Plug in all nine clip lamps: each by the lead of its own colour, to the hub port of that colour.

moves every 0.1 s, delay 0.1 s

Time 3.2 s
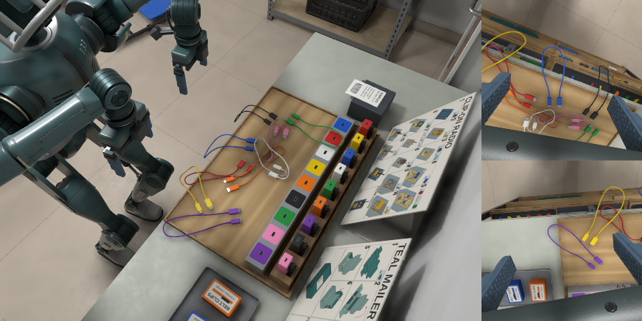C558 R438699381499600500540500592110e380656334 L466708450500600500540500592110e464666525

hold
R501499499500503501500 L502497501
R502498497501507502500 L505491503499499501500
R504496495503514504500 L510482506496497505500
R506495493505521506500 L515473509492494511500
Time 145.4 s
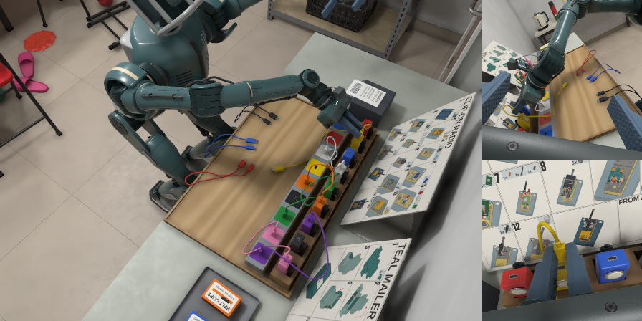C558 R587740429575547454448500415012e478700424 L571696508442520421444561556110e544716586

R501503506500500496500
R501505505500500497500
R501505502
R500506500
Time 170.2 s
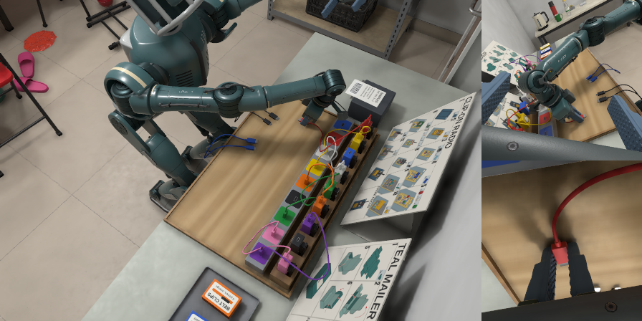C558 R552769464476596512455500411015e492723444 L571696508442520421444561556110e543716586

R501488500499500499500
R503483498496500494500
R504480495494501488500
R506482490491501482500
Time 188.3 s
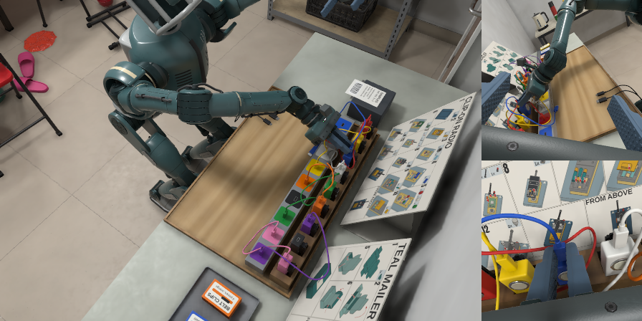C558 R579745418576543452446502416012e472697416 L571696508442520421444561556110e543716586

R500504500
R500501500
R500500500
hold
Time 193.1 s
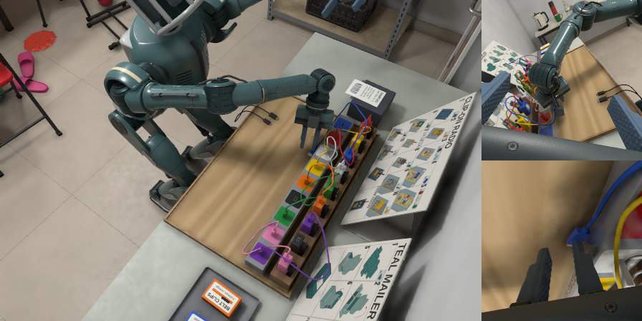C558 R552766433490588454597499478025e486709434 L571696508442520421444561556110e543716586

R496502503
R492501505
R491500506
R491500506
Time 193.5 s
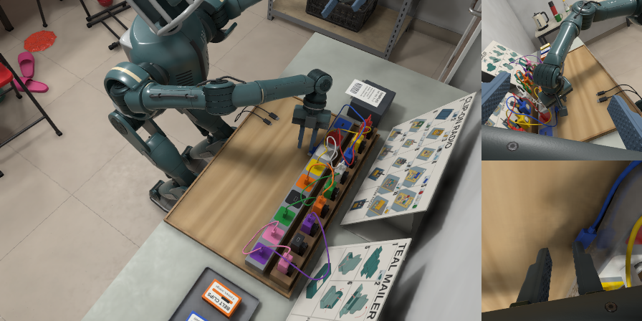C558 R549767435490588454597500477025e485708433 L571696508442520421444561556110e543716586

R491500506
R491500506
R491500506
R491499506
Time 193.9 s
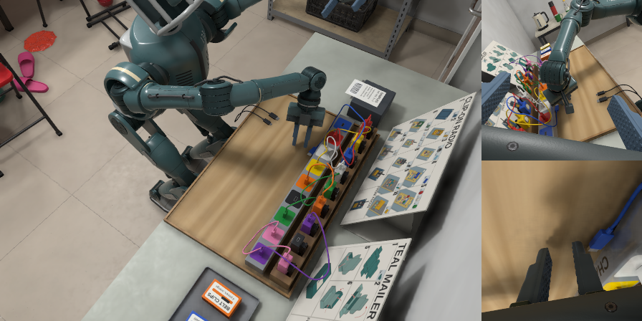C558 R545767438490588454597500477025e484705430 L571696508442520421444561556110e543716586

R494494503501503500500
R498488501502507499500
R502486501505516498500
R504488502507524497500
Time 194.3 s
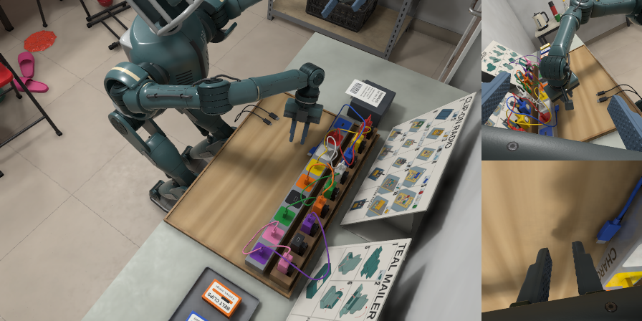C558 R544762439485590459594499465025e483704431 L571696508442520421444561556110e543716586

R506492502507526497500
R509495502506524496500
R509497501504517497500
R506498501502510498500
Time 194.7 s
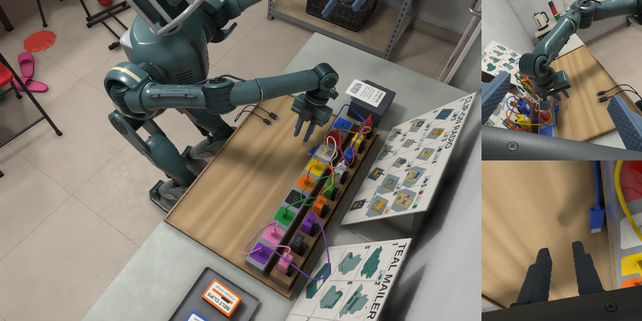C558 R547760439479594473577500437025e485707434 L571696508442520421444561556110e544716586

R503500500501505499500
hold
hold
hold
R502500496498493501500
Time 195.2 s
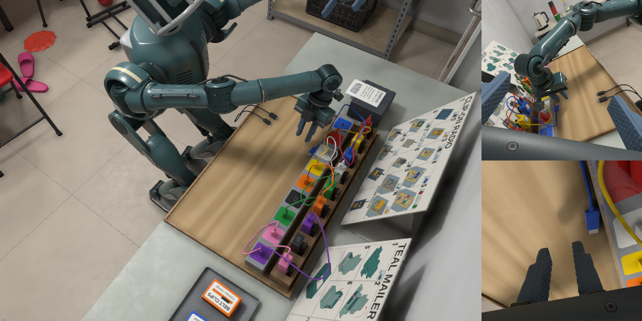C558 R548760440478595476573500432025e487709436 L571696508442520421444561556110e543716586

R504502492497486502500
R506503491495480503500
R506504490494476504500
R506506490493475504500
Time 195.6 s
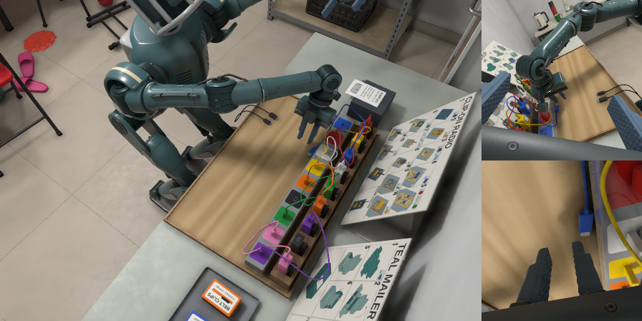C558 R550761436481592466587499451025e487709437 L571696508442520421444561556110e543716586

R505508492493477503500
R503511495496485502500
R501513498498494500500
R500511500
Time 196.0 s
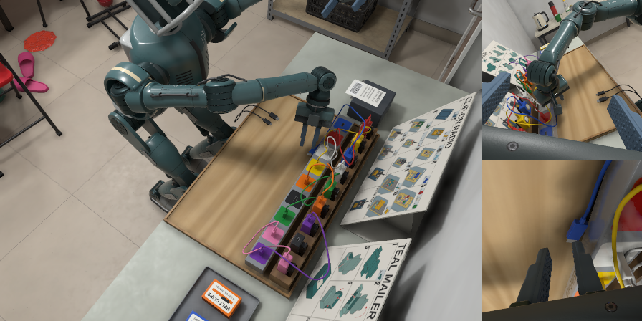C558 R552765433489588454597500477025e486709434 L571696508442520421444561556110e543716586

R500506501500500500500
R496502503
R492501505e496492497
R491501506
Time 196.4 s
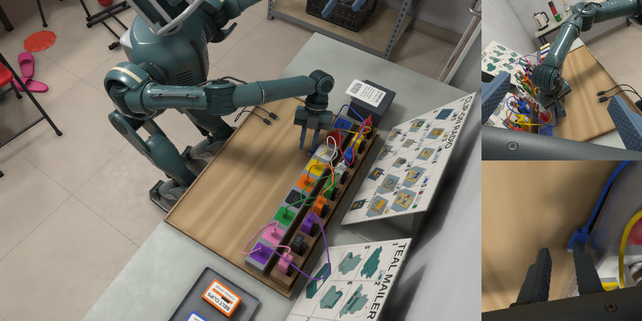C558 R551767434490588454598499478025e486708434 L571696508442520421444561556110e544716586

R490501506
R490501507
R491501507
R491501506
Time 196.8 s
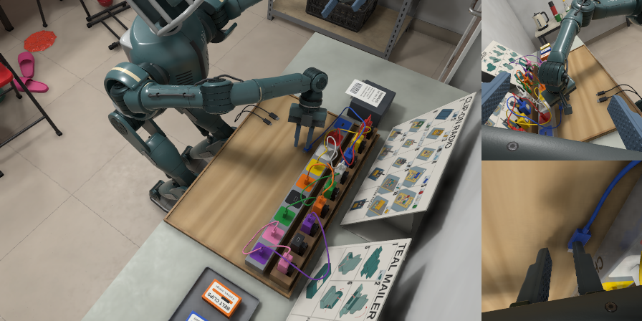C558 R547767436490588454598499478025e484706432 L571696508442520421444561556110e544716586

R491500506
R494495504502503500500
R498489502503507499500
R501486501505516498500
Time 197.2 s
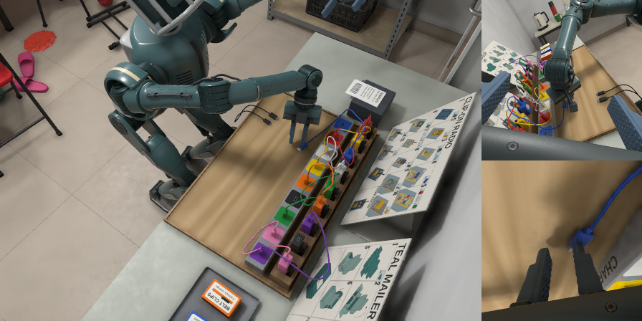C558 R543765439489589455597499475025e483703430 L571696508442520421444561556110e544716586

R503487502506524498500
R507491502507526497500
R509495502506524496500
R508497500504518497500
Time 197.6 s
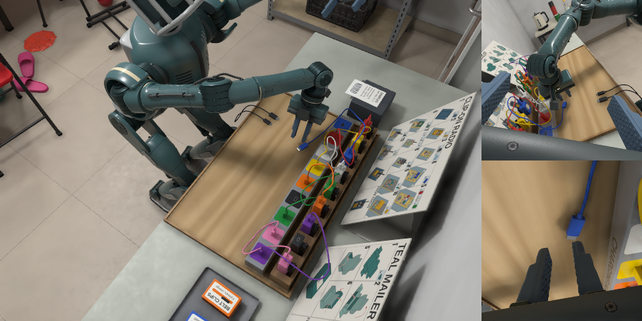C558 R546760440480593470582500443025e485707434 L571696508442520421444561556110e544716586

R507498500503511498500
hold
hold
hold
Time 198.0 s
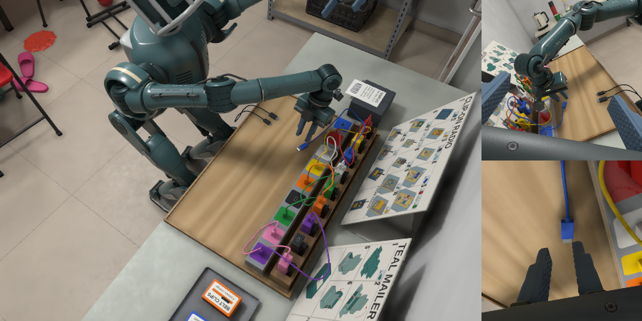C558 R548760440478595476573500432025e487709436 L571696508442520421444561556110e543716586

hold
R502505497499505500500
R504511494499510500500
R503517494500513500500
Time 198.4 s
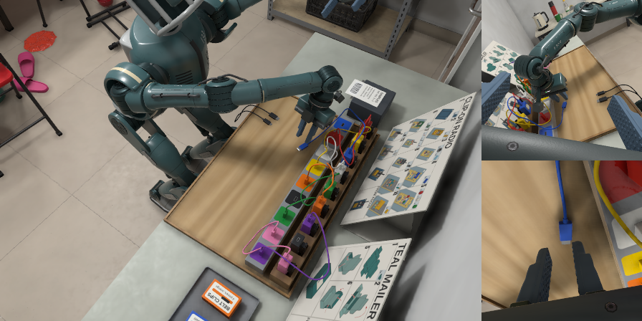C558 R549761439477594477570500428025e487710437 L571696508442520421444561556110e544716586

R501520496500514500500
R501517498500509500500
R501512499
R500506500
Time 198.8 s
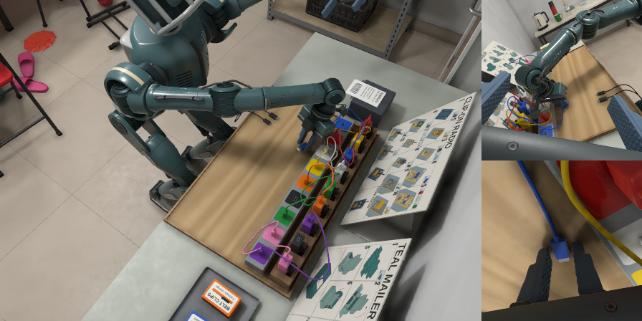C558 R549769437473594481558500418025e489717438 L571696508442520421444561556110e544716586

hold
hold
R500502500500500500475
hold
hold
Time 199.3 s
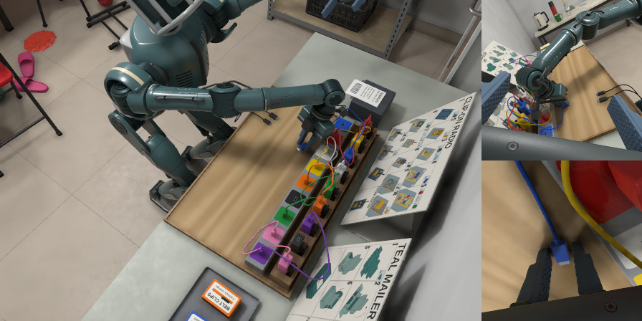C558 R549769438473595481557500418017e489717438 L571696508442520421444561556110e543716586

hold
R501501498
R501495499
R500485499
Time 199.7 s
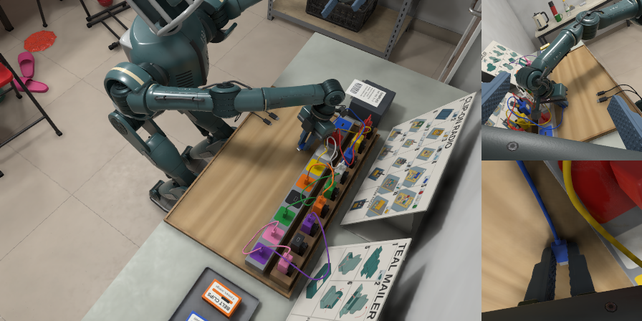C558 R549769438473595481557500418015e489717438 L571696508442520421444561556110e544716586

R500470500
R500460501501501498500
R503456504505508491500
R506458506510515482500
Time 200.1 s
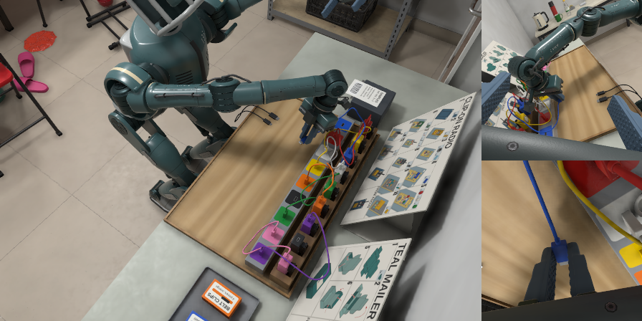C558 R550757438475595482557499418015e489712441 L571696508442520421444561556110e544716586

R510465510511518477500
R514473516510519475500
R519484522509520474500e475477472
R521492524507520474500
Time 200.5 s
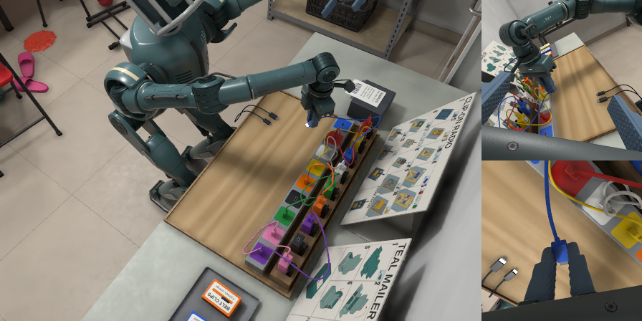C558 R555741444509600501530498405015e476696424 L571696508442520421444561556110e544716586

R522496523504519474500
R522499522502519473500
R521503520501520473500
R519507518499519473500
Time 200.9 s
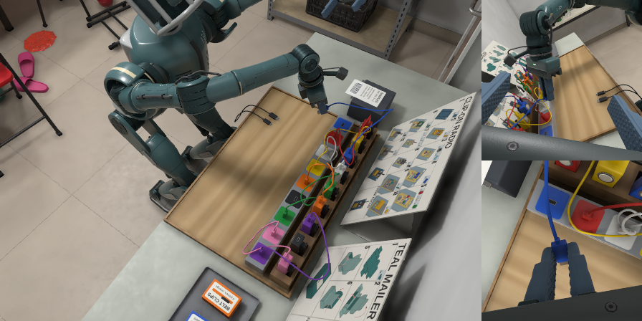C558 R563740453543590499503498400015e471691421 L571696508442520421444561556110e543716586

R515512514497518475500
R511517509496518477500e506489528
R511521502494518477500e515501529
R514522497492518476500e524517527
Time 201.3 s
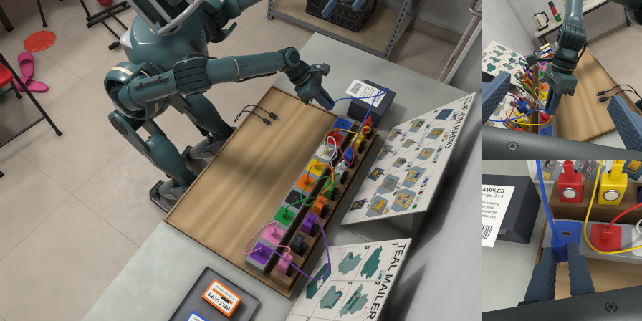C558 R569745458571568480474499403015e471684430 L571696508442520421444561556110e543716586

R518516492491517478500e528531517
R522508486492514482500e526537508
R519503486495509489500e518530501
R513502490497504495500e510519498
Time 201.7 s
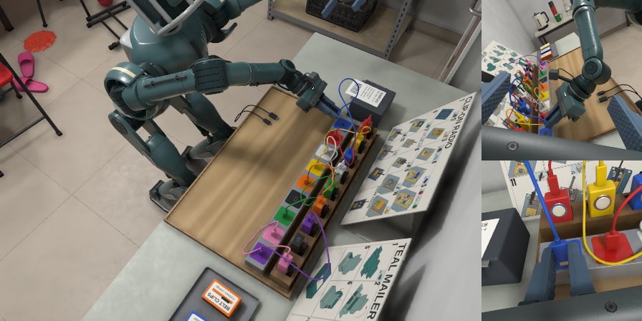C558 R578753454580538453449499414015e483698438 L571696508442520421444561556110e543716586

R507501495e504510497
R502501498e501504498
R500500499
hold
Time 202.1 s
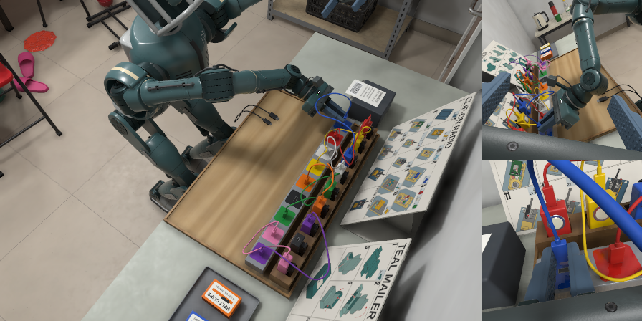C558 R581753452580535451448499415015e484701437 L571696508442520421444561556110e543716586

hold
hold
R501502502501501499500
R502505504501501498500e504509500
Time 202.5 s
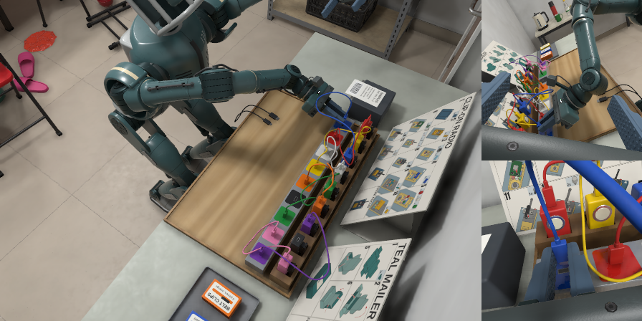C558 R581754453580535451447500415015e484701438 L571696508442520421444561556110e543716586

R501506503e504511496
R500506500e502509494
R500506500
R500507501
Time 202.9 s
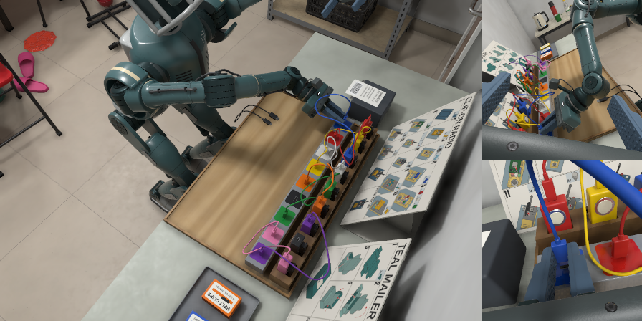C558 R581756453580534451447501415015e486705436 L571696508442520421444561556110e543716586

R500505500
R500506500
hold
R500505500501500501500
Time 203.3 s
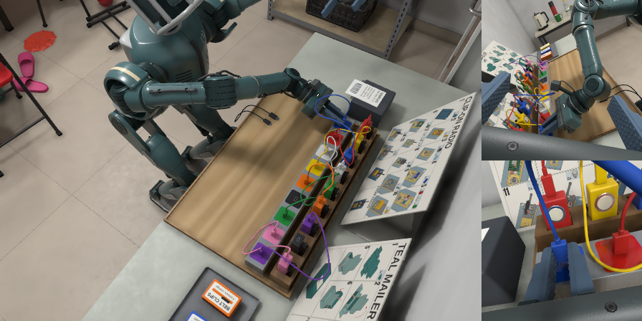C558 R581757454580533450447502415015e486706436 L571696508442520421444561556110e543716586

hold
hold
R500511500
R500516500
R500518500
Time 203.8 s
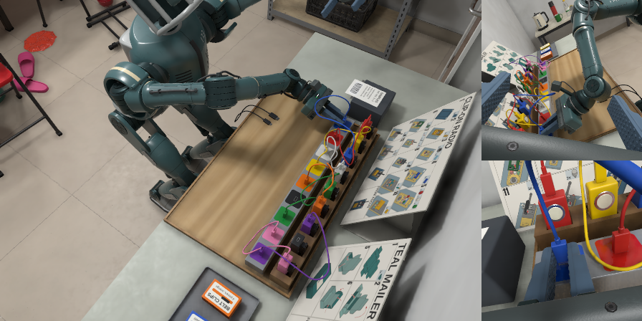C558 R581758454581532450447502415015e486706436 L571696508442520421444561556110e543716586

R500519500
R500512500
R500506500
R500502500
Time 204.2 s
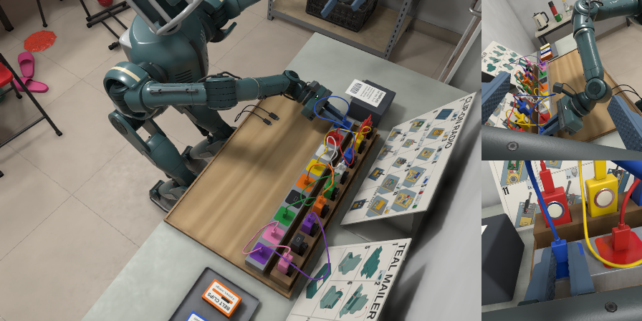C558 R581759454581531450447501415015e486708437 L571696508442520421444561556110e543716586

R500499500
hold
hold
R500499500500500500510
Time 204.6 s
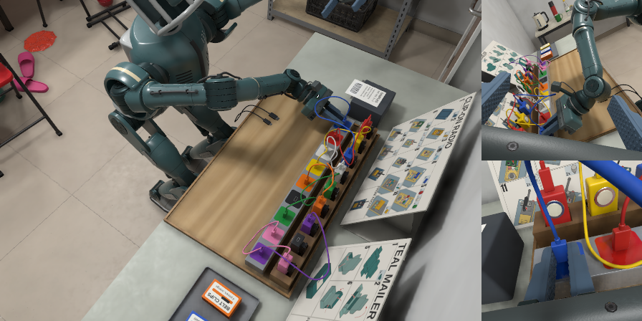C558 R581759454580534451447502415015e486707436 L571696508442520421444561556110e544716586

R500499500500500500505
hold
hold
R496499503
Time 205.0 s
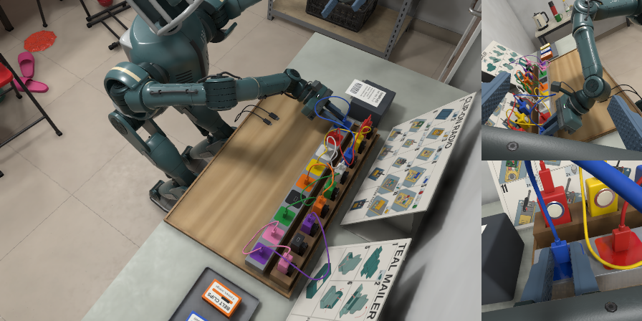C558 R581758454580534451447502415020e486707436 L571696508442520421444561556110e543716586

R488496508
R476493515
R462489523e491479502
R461490524502493503500e485475492
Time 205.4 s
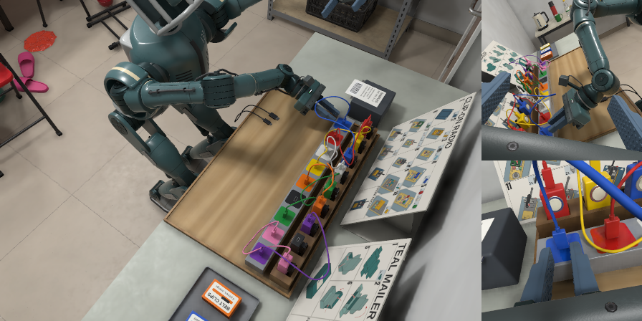C558 R573756458580534451447502415020e485704435 L571696508442520421444561556110e544716586

R470495519505481509500
R479499514506473513500
R482500511505470515500
R483501510504470516500e470489464
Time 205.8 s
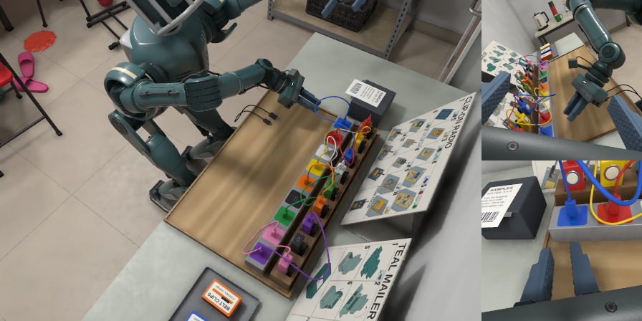C558 R559754466584551484480502402020e472694420 L571696508442520421444561556110e544716586

R483502509503470516500e471487474
R484501507501472515500e476488483
R486500505499475513500
R488500504498478511500
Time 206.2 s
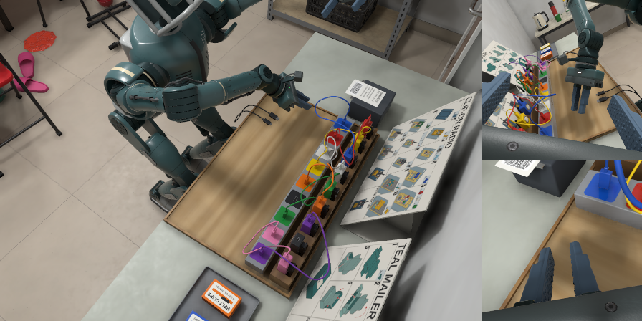C558 R553754469572568515517503402020e464690413 L571696508442520421444561556110e543716586

R488502503497478511500e497520480
R486503502496476512500e503535476
R484503500495474513500
R482502501493472513500
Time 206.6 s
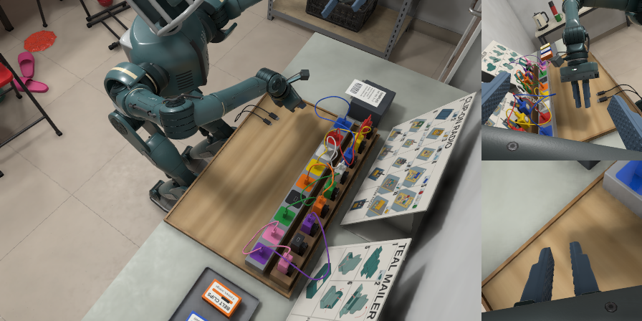C558 R546755470547581535554505416020e462700404 L571696508442520421444561556110e544716586

R482501501491470513500
R482501499489469512500
R482502498488469511500
R483501496487470510500
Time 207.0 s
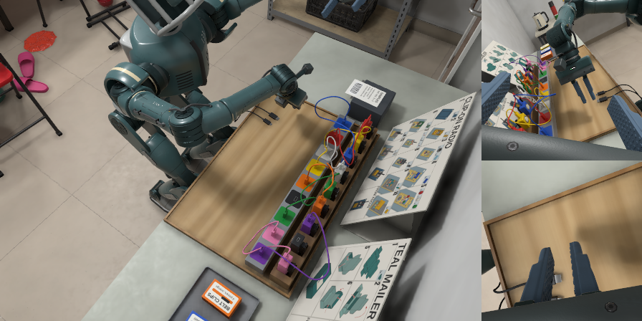C558 R538755470514592535585507448020e469705407 L571696508442520421444561556110e544716586

R484501495486470508500
R484501494485470506500
R485500493484471505500
R486499493484471503500e505484518
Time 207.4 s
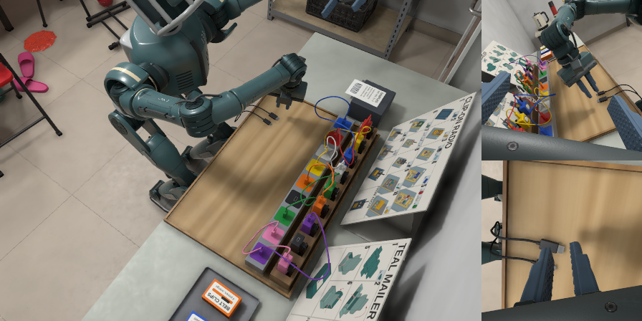C558 R531755467493599515599509489020e474703414 L571696508442520421444561556110e544716586

R487499493484470501500e502482516
R487499493484470499500e499485511
R487500493484471498500
R488499493484471496500
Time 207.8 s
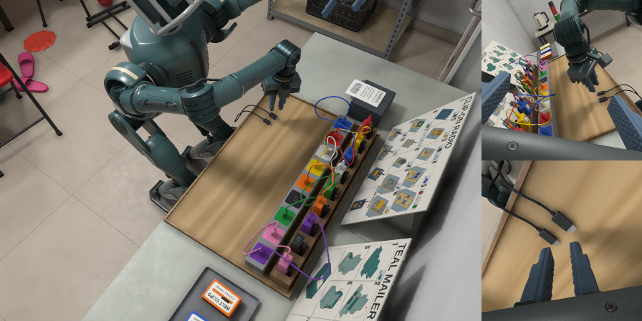C558 R525755464494599487594510532020e474696419 L571696508442520421444561556110e544716586

R489499494485471494500
R488500494487471493500
R489502495488473493500
R492504497490478493500
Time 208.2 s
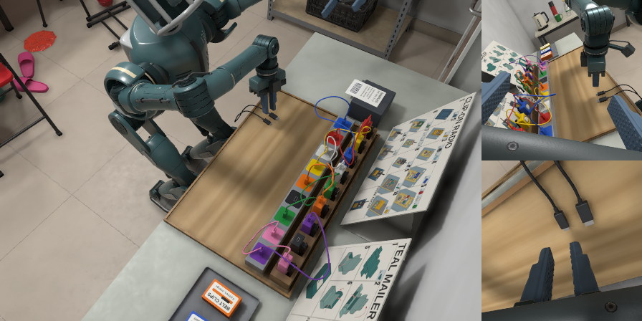C558 R520755461515594468573512568020e469691418 L571696508442520421444561556110e544716586

R495507499493484494500
R497510499497491497500
R499510499
R500506500500500500500
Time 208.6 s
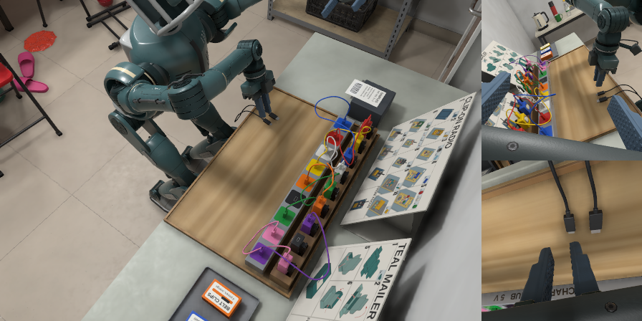C558 R519759460525590465562513578020e468691416 L571696508442520421444561556110e544716586

hold
hold
hold
R502506502502501497500
R504513503504502495500
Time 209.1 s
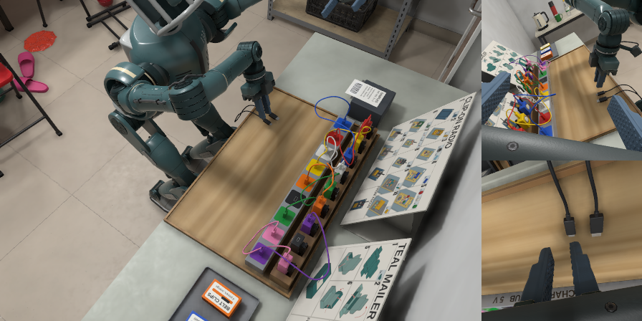C558 R519759460525590465562513578020e468691416 L571696508442520421444561556110e543716586

R504519503505503493500e502506497
R503521503504503493500
R501516502503501496500
R500510500501500498500
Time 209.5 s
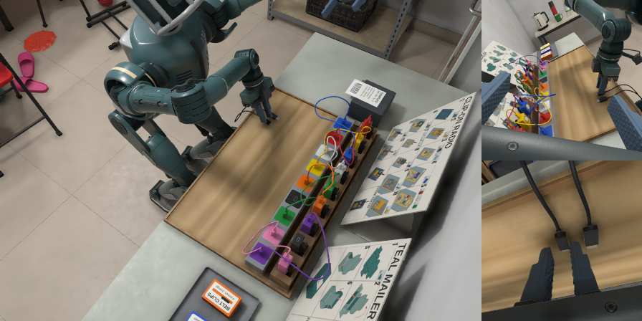C558 R520768462533590470566501576020e469695414 L571696508442520421444561556110e543716586

R500505499
hold
hold
R500502500500500501480
